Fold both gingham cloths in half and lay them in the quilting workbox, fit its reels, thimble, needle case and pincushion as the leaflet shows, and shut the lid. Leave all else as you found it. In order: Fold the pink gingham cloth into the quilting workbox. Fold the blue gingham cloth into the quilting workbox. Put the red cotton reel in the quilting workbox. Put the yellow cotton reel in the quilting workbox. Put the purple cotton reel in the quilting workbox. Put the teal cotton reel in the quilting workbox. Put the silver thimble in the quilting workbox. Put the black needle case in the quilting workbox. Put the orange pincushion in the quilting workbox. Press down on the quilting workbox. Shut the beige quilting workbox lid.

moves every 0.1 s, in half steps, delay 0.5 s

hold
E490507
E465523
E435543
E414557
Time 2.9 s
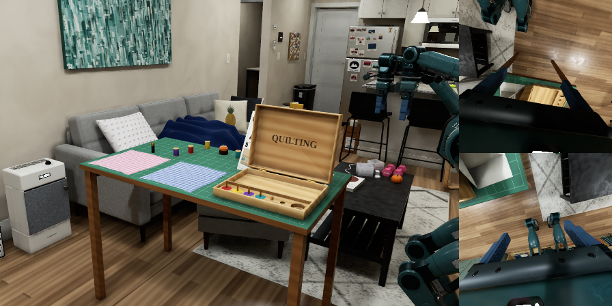C517 R669571658500600501551500586110e734530693 L660562581500600500449500414110e699528520

E415556
E438541
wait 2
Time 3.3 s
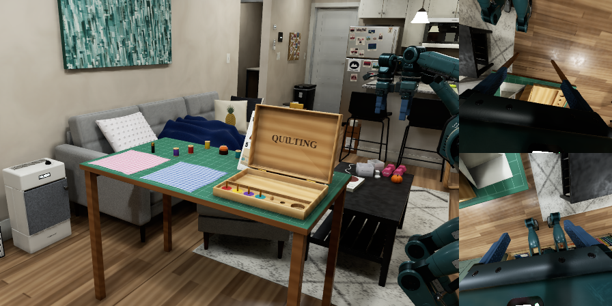C517 R669571658500600501551500586110e734530693 L660562581500600500449500414110e699528520

hold
hold
hold
hold
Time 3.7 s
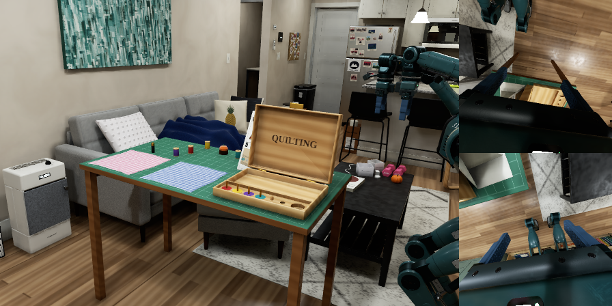C517 R669571658500600501551500586110e734530693 L660562581500600500449500414110e699528520

hold
R500494500e500494500 L500494500e500494500
R500480500e500480500 L500480500e500480500
R500464500e500464500 L500466500e500464500
R500452500e499456498 L500454500e501456502
R500444500e500454496 L500444500e502452504
R500450500e501456497 L500448500e501456502
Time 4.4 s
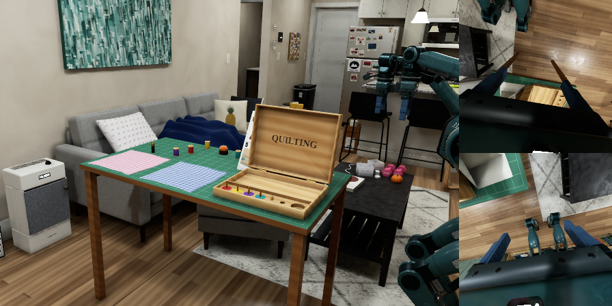C517 R669571658500600501551500586110e734530693 L660562581500600500449500414110e699528520

R500458500e500458500 L500456500e500458500
R500460500e500458500 L500460500e500458500
R500460500e500458500 L500460500e500458500
R500458500e500458500 L500458500e500458500
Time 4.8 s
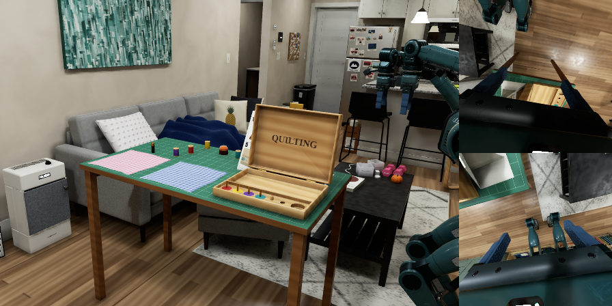C517 R669564658500600501551500586110e734523693 L660555581500600500449500414110e699521520

R500458500e500458500 L500460500e500458500
R500464500e499460503 L500464500e499460498
R500474500e500464504 L500474500e498464496
hold
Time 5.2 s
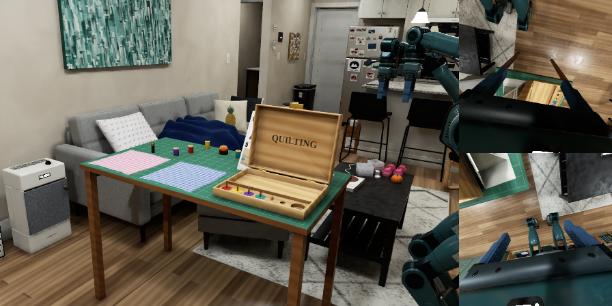C517 R669554658500600501551500586110e734514693 L660545581500600500449500414110e699512521

hold
hold
R500498500
hold
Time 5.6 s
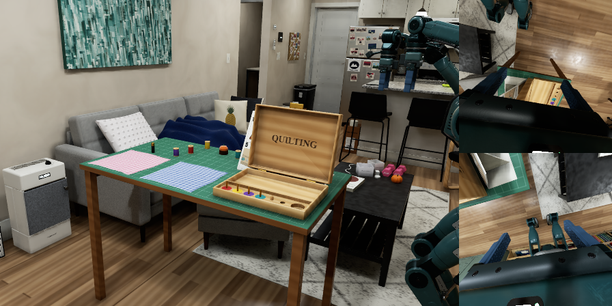C517 R669546658500600501551500586110e734505693 L660537581500600500449500414110e699503521

hold
B501502502
B503504504
B505507507
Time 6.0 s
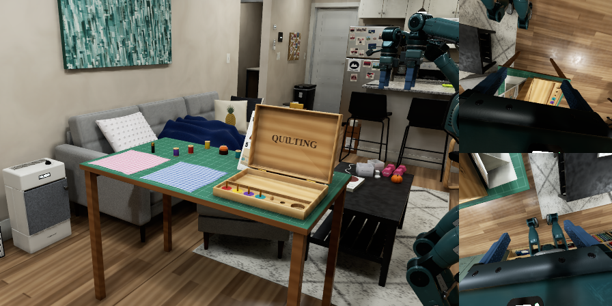C517 R669544658500600501551499586110e734503693 L660535581500600500449500414110e699501520

B508510511
B510513514
B512516517
B513518519
B515521522
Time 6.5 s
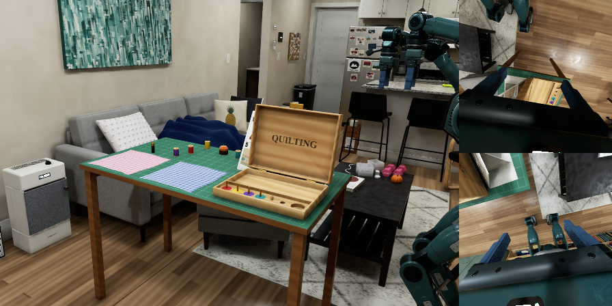C517 R668544657500600501551500586110e733503693 L660535580499600500450500414110e699501520

B517523524
B519526527
B520529530
B521531532
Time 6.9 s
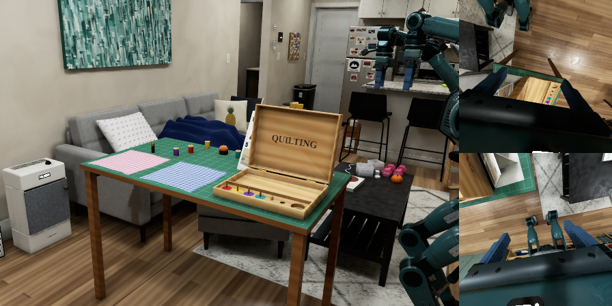C517 R661544651500600501547500588110e724503689 L655535574499600500453500412110e696501515

B522532534
B524534536
B526536538
B527538539
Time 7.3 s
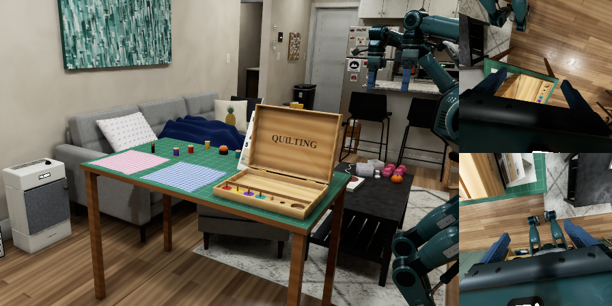C517 R647544639500600501541500591110e707503682 L647535562499600500459500409110e692501506

B527539540
B527540541
B528541543
B529541544
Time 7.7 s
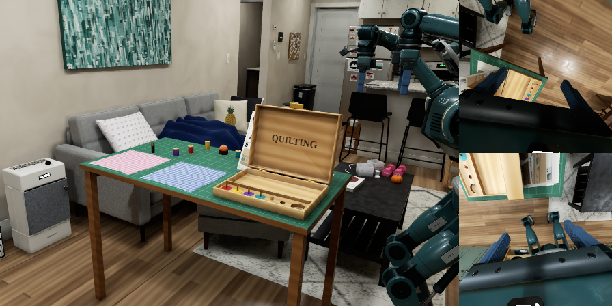C517 R630544621500600501532500595110e686503669 L637535544499600500468500405110e688501493

B529542544
B530543544
B530543544
B529543545
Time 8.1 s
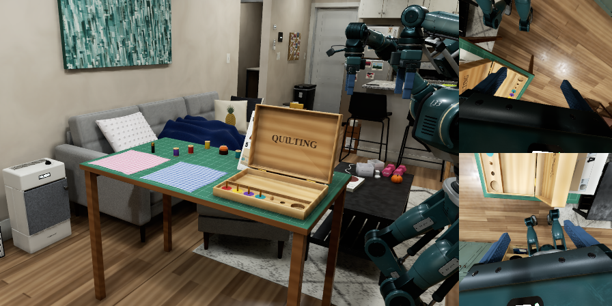C517 R612544597500600501521500598110e662503652 L628535522499600500480500402110e684501476

B529543545
B529542544
B529541543
B528540542
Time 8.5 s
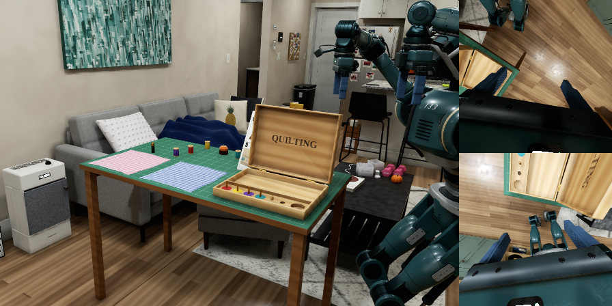C517 R597544573500600500509500600110e638503629 L622535499499600500491500400110e683501458

B527539540
B527538539
B526537538
B525535537
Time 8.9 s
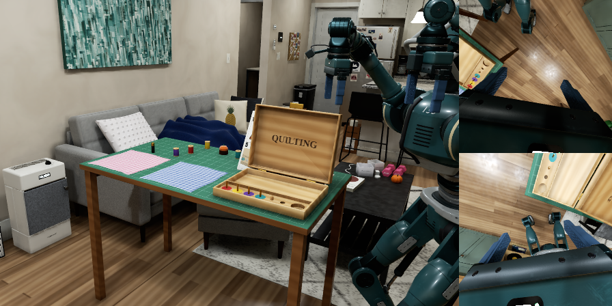C517 R582544538499600501495499600110e617503604 L617535469499600500505500400110e683501440

B523533535
B522531533
B520529530
B519526528
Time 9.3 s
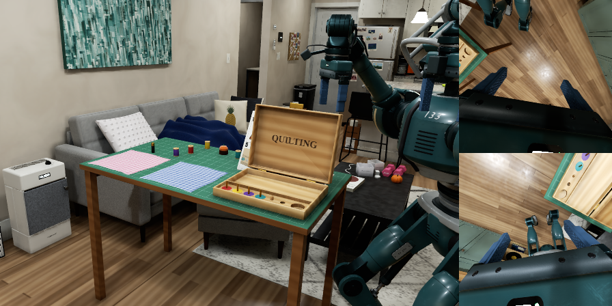C517 R574544509499600500483499599110e600503578 L617535444499600500517500402110e686501423

B517524525
B516522523
B514519520
B512516518
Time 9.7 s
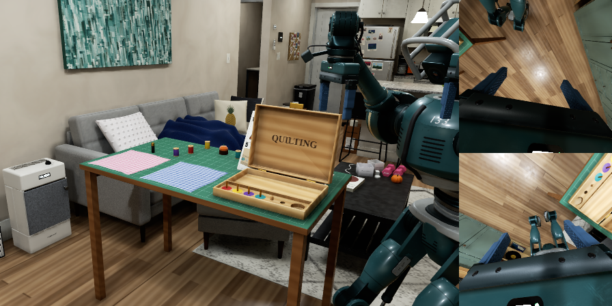C517 R570544483499600500473499596110e589503554 L619535423499600500527500404110e690501409

B510514514
B508511512
B506508508
B504505505
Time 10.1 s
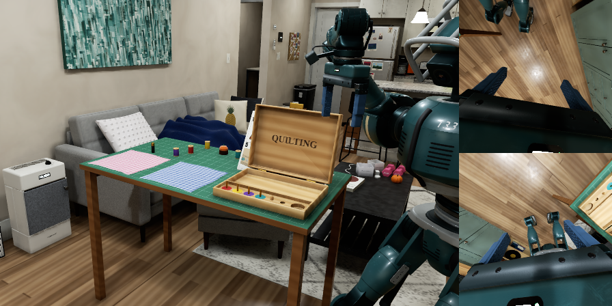C517 R568544463499600500466499594110e582503536 L622535408499600500535500406110e694501399

hold
B501501500
B503502497
B506504493
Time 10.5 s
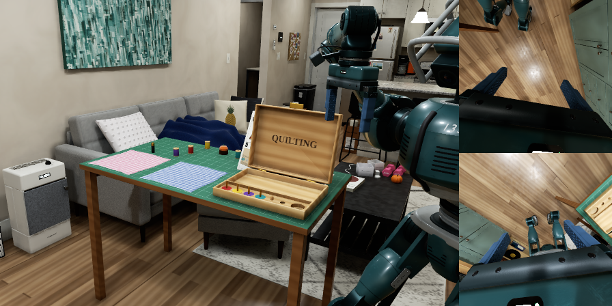C517 R568544452499600500462499592110e579503525 L624535399499600500539500408110e696501394

B509506490
B511508487
B514510484
B517511480
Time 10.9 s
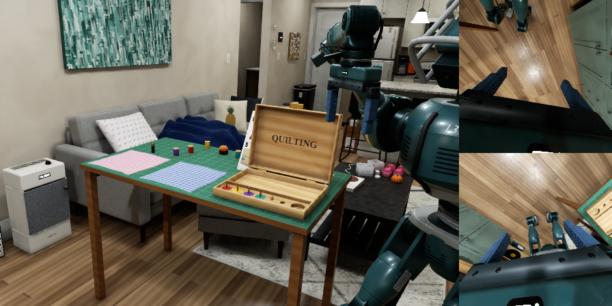C517 R568544450499600500461499592110e578503523 L625535397499600500539500408110e697501392

B520512478
B522514475
B524516472
B527518469
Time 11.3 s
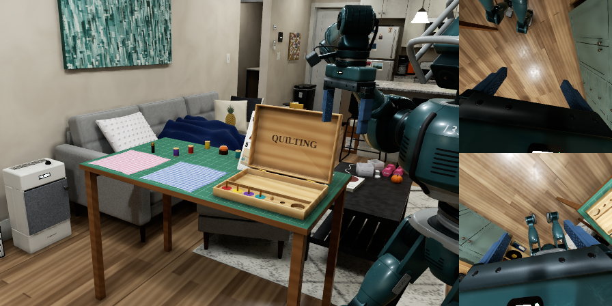C517 R565544449499600500463500593110e576503522 L620535395499600500537500407110e692501388

B529519466
B532520463
B534521461
B536523459
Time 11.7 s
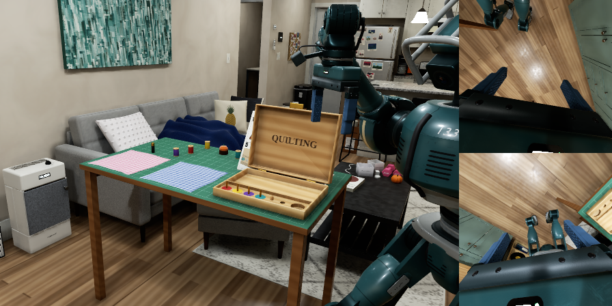C517 R557544447499600500469500595110e573503519 L608535390499600500531500405110e680501379

B539525456
B541526453
B543527451
B545528449
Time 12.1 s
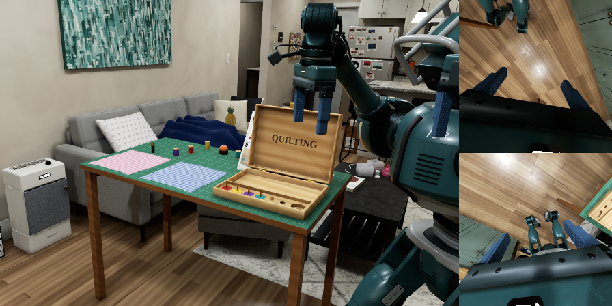C517 R544544446499600500479500598110e568503516 L590535383499600500522500402110e660501366

B547529447
B549530445
B551531443
B552532440
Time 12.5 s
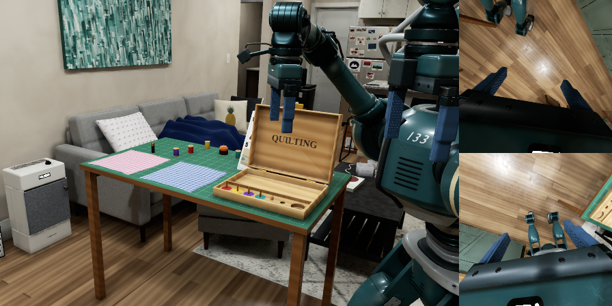C517 R530544446499600500489500599110e560503513 L569535379499600500511500401110e632501352

B554533438
B555533437
B557534436
B558535435
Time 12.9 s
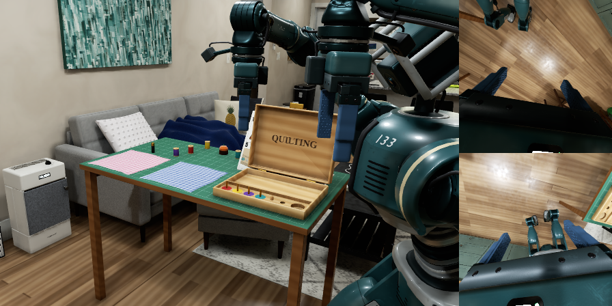C517 R508544448499600500507500600110e550503510 L535535376499600500494500400110e597501339

B559536434
B560536433
B561537431
B562537430
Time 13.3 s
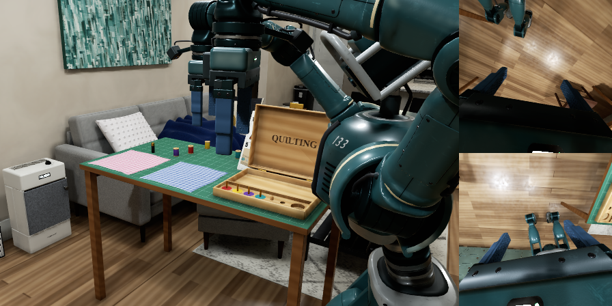C517 R486544456499600501524500597110e538503508 L500535379499600500476500403110e554501332

B563538428
B564538428
B564538428
B565538428
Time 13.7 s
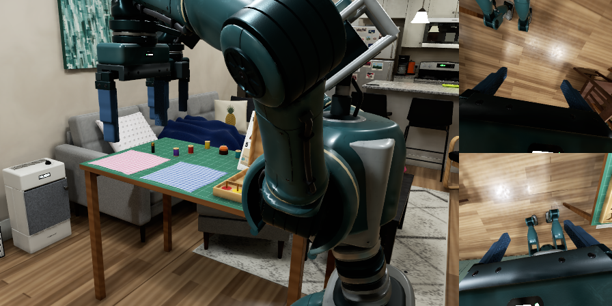C517 R464544467500600501542500591110e525503509 L463535390500600500458500409110e507501334

B565538428
B565538427
B565539427
B565539427
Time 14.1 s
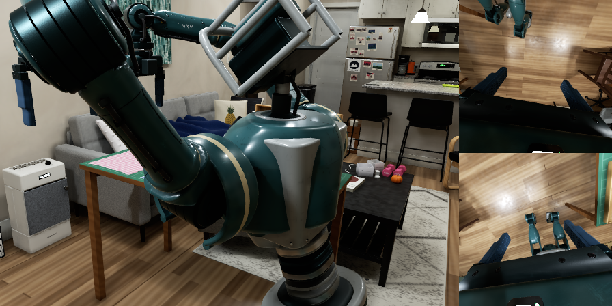C517 R444544484500600501560500580110e512503513 L426535409500600500440500420110e458501345

B564539427
B564538427
B564538428
B563537430
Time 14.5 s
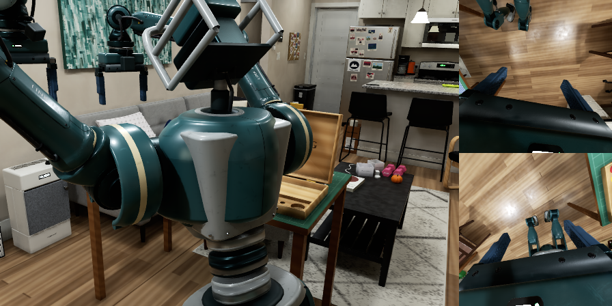C517 R427544506500600501576500565110e500503519 L394535436500600500425500434110e412501366

B563537430
B562537430
B561537431
B559536433
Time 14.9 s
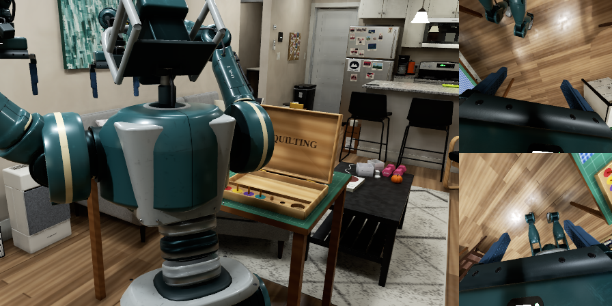C517 R416544527500600501586500550110e489503528 L370535465500600500414500449110e370501397

B558535435
B557534435
B556534437
B554533439
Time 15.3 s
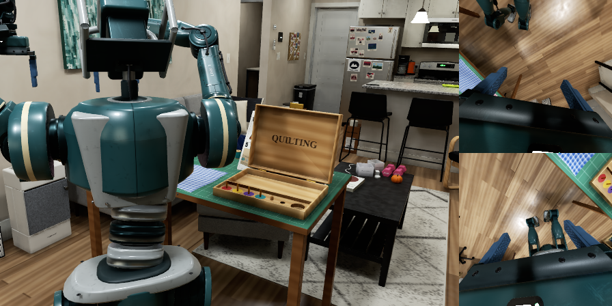C517 R408544557500600501596500529110e480503539 L350535506500600501404500471110e338501435

B553532440
B551531442
B549530444
B547529446
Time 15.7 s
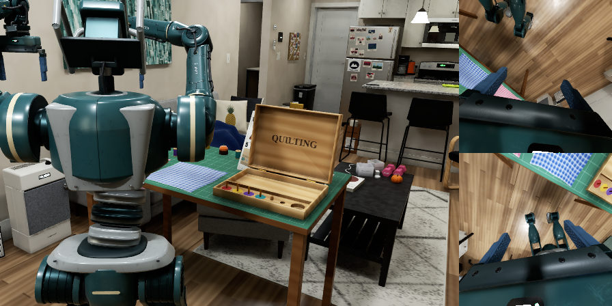C517 R407544581500600501599500510110e474503550 L340535543500600501401500490110e314501476

B545528448
B543527451
B542526453
B539525455
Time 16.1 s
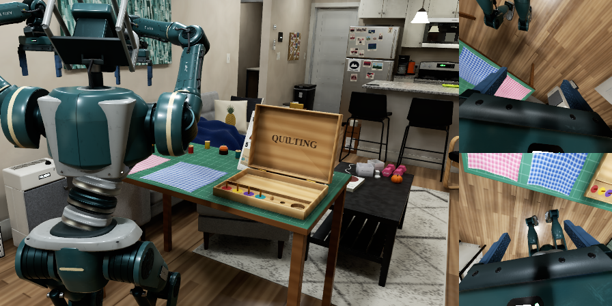C517 R410544604500600500600500493110e471503562 L338535578500600500400500507110e301501516

B537524458
B534522461
B532520463
B530519465
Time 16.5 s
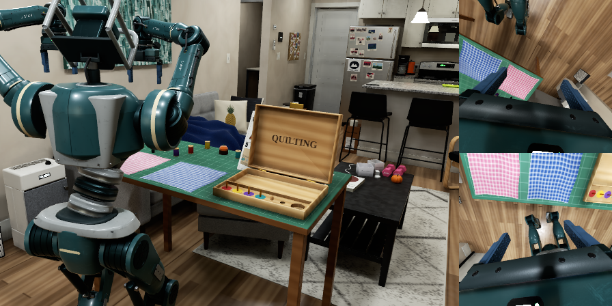C517 R416544623501600500597500478110e470503572 L340535608500600500402500522110e295501552

B528518468
B525516472
B522515474
B519513477
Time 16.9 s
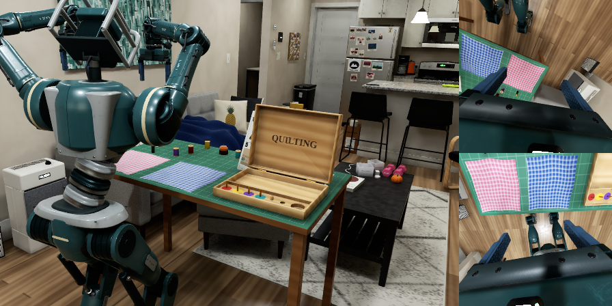C517 R422544636501600500594500467110e470503580 L345535630500600500406500533110e293501583

B517512480
B515510484
B512508486
B509506489
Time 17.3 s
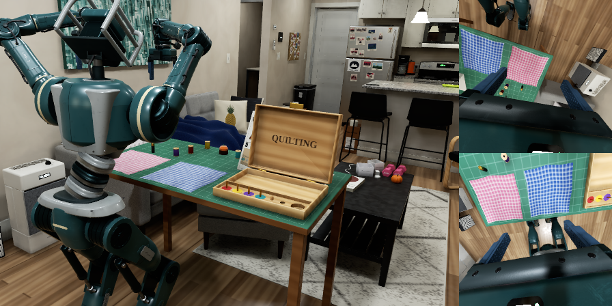C517 R430544648501600500590500457110e471503586 L352535650500600500410500543110e295501606

B506504492
B504502496
hold
hold
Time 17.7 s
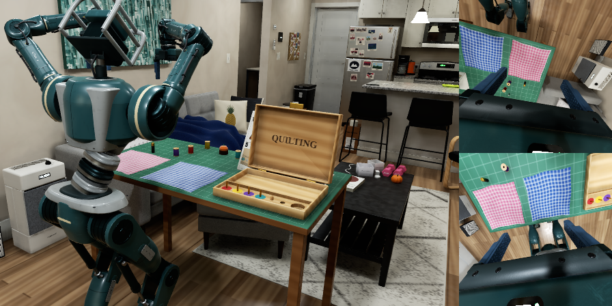C517 R434544654501600500588500452110e472503590 L357535661500600500412500548110e298501620

hold
hold
hold
hold
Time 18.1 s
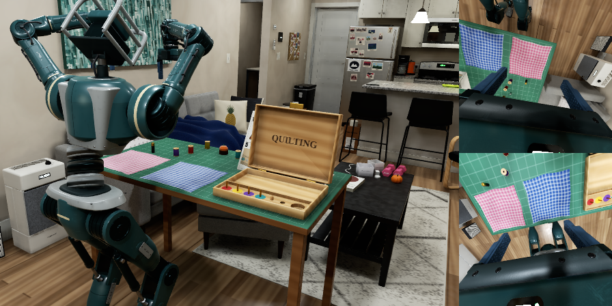C517 R436544656501600500586500449110e472503592 L359535665500600500414500550110e299501626

L496500502500498500500
L489502505501492497500
L479504512500486496500
L468506517502478495500
L459508522501472493500
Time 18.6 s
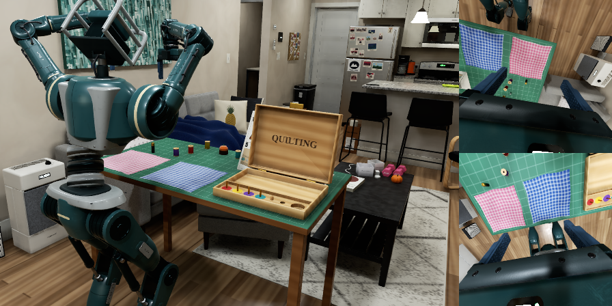C517 R436544656501600500586500449110e472503592 L359535665500600500414500550110e299501626

L452514525500466491500
L443520529500460491500
L439528529499456489500e458542487
L437536530497454488500
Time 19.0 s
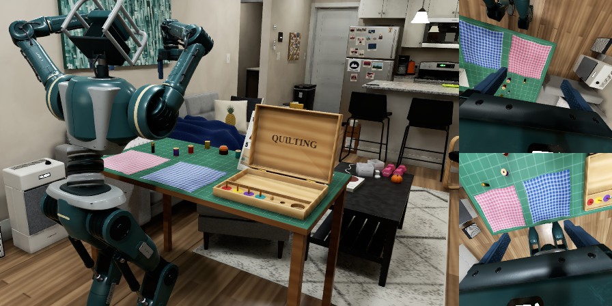C517 R436544656501600500586500449110e472503592 L357536666502600501411501546110e297502625

L438546532494452487500
L442556532492450488500e457566503
L448566531489450487500e460574508
L457574531488450488500e465578515
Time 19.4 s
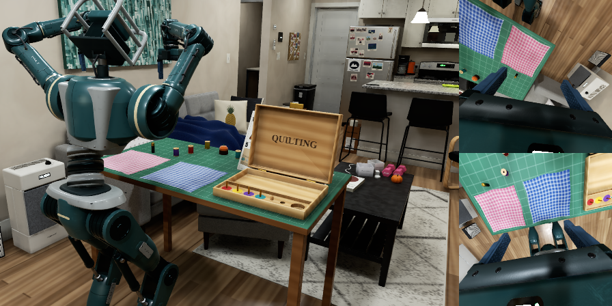C517 R436544656501600500586500449110e472503592 L347538671508600502403507523110e290509624

L470580530485452492500e475576521
L485586529483456493500e482574528
L499588529482460495500e489576536
L511586528484464499500e496574542
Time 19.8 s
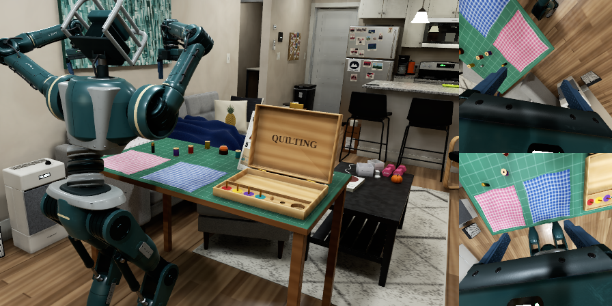C517 R436544656501600500586500449110e472503592 L335548678517599502402517488110e281521623

L525582526483468501500e505568548
L536578525485470505500e514556553
L544572523488474508500e518552556
L550562521492478511500e525540552
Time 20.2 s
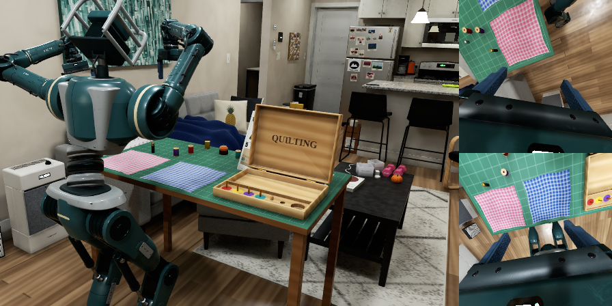C517 R436544656501600500586500449110e472503592 L328565684524597498414521454110e275537627

L552554520494480512500
L552548517495482513500
L549538514500484513500e532518549
Re503496501 L544532514502486514500e531504543
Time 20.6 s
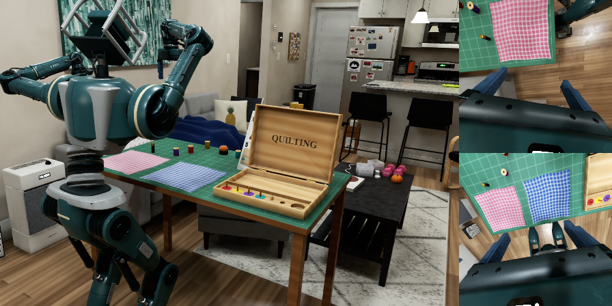C517 R436544656501600500586500449110e472503592 L333582690525597492428513432110e275551637

Re503500501 L540524514505488515500e532496538
Re501504502 L536518516507490514500e531494536
L530514512507490514500e530494530
Re500500500 L522510509507492510500e522492523
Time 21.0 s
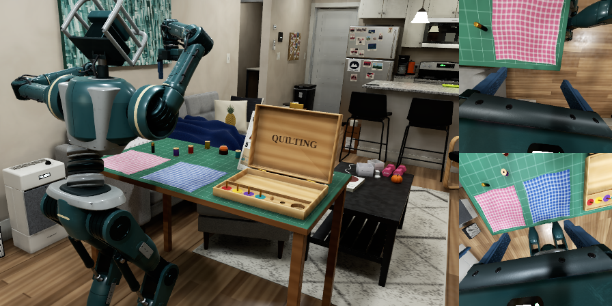C517 R436544656501600500586500449110e472503592 L343594694518598491438504421110e281558648

L519506507506494508500e519494517
L514504507505496506500e515494513
L509502505e511492508
L504502503501498502500e504496505
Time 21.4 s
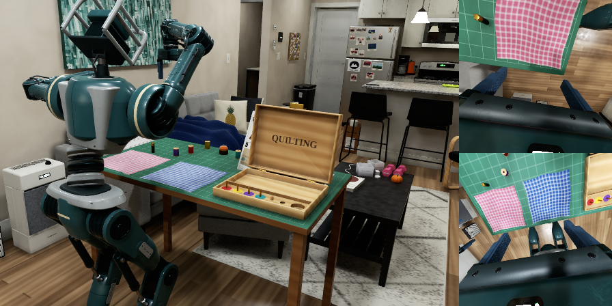C517 R436544656501600500586499449110e472503592 L352599697508600495445500416110e288559656

hold
hold
hold
R493522503498512501460 L500506500499500498460
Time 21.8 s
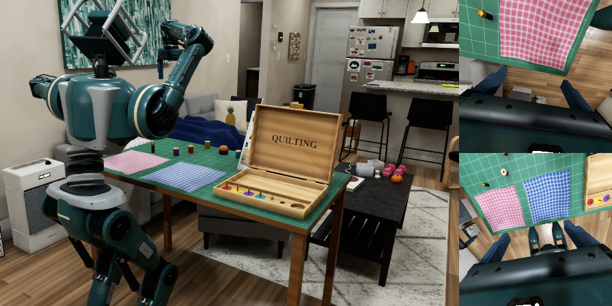C517 R436544656501600500586500449110e472503592 L356601699501600499450500414110e292557660

R481546507498524501460 L502514499499502498460
R470576512496538502460 L502526499499502498460
R463596515497550504460e486512522 L502534499498502496460
R455614517495560504467e478516528 L502540499497500495464
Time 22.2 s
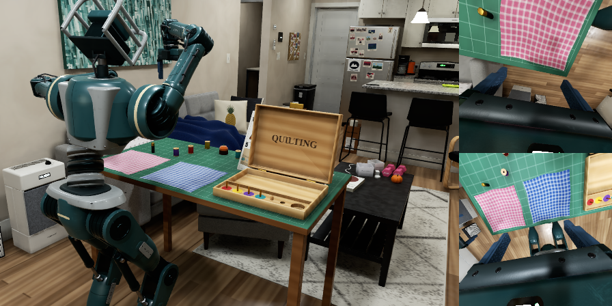C517 R436544656501600500586500449110e472503592 L356601699500600500450500413110e293557661

R451620519495564504500e474522534 L502540499497500495500
R450624520498566505500e472528540 L502542499497502495500
R452624521498566505500e470530539 L503542501497502495500
R451624519499566507500e464534541 L503544501497502495500
